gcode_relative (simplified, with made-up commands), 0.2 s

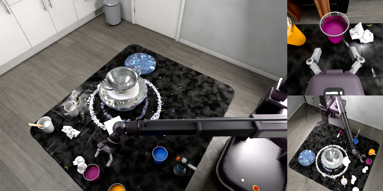R 808 -816 77, 82 0 -57, -1 -100 -1, 70. Camera 960 -447 1058, -50 -35 -79, -58 82 0

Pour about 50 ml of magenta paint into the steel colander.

G91 G1 X-0.1 Y-0.2 Z-20.4
